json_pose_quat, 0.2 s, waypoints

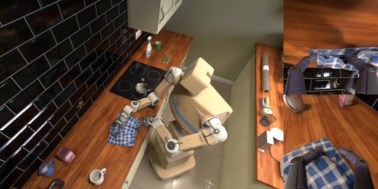R 625 -106 958, 70 31 -65, 40 -92 0, 41, tips 0 -29 146, 0 28 147. L 396 -137 926, 56 -41 -72, 58 82 -2, 72, tips 0 45 146, 0 -43 147. Camera 625 515 2165, -24 -60 -77, -94 34 3
{"right": {"position": [0.625, -0.106, 0.958], "rotation": [0.088, -0.888, -0.185, -0.411], "gripper": 0.041, "thumb": [0.000, -0.029, 0.146], "index": [0.000, 0.028, 0.147]}, "left": {"position": [0.396, -0.137, 0.926], "rotation": [0.352, 0.277, 0.886, -0.121], "gripper": 0.072, "thumb": [0.000, 0.045, 0.146], "index": [0.000, -0.043, 0.147]}}

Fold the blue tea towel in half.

{"right": {"position": [0.627, -0.104, 0.947], "rotation": [0.088, -0.887, -0.187, -0.413], "gripper": 0.042, "index": [0.000, 0.029, 0.147]}, "left": {"position": [0.396, -0.136, 0.924], "rotation": [0.351, 0.276, 0.886, -0.122], "gripper": 0.075, "thumb": [0.000, 0.047, 0.146], "index": [0.000, -0.044, 0.147]}}
